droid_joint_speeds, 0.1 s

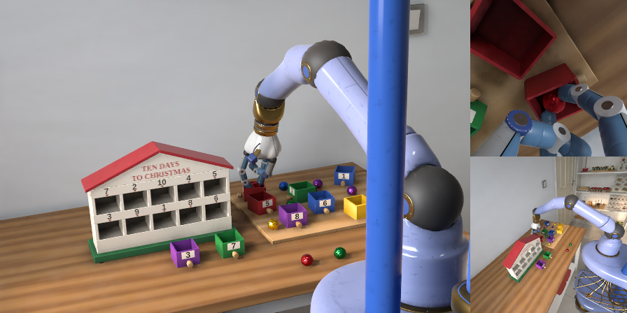R joints -10 52 -11 66 17 50 -27, 702 64 51, 22 9 -97, 90 37 23, 30, tips 0 28 102, 19 10 149, -18 10 149. Torso joints 474. Base. Camera -856 625 683, 90 -29 -32, -32 -95 -5

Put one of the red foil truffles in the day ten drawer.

[0.00, 0.01, 0.00, -0.01, 0.00, 0.00, 0.00, 0.81, 0.000, 0.000, 0.000, 0.000, 0.000, 0.000, 0.000, 0.000, 0.000, 0.000, 0.000, 0.000, 0.00]
